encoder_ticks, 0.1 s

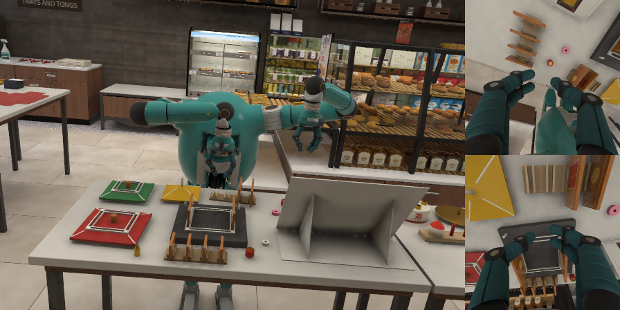R joints 116 43 -68 106 101 -95 7, 423 -5 150, 1 2 -100, 13 99 2, 22, tips 0 -20 146, 12 19 147, -12 19 146. L joints 111 94 -54 114 -64 109 -23, 401 311 263, 0 0 -100, 26 -97 0, 24, tips 0 21 145, 12 -20 147, -12 -20 147. Torso joints 409. Base. Camera 1758 -86 678, -94 8 -32, 6 99 8
3373,2542,1271,3258,3192,972,2126,22,0,-20,146,12,19,147,-12,19,146,3306,3119,1429,3342,1322,3284,1790,24,0,21,145,12,-20,147,-12,-20,147,409,0,0,2048

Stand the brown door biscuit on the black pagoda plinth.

3388,2469,1263,3290,3191,985,2239,22,0,-20,146,12,20,147,-12,19,146,3306,3119,1429,3342,1321,3283,1790,25,0,21,145,12,-20,147,-12,-20,147,410,0,0,2048
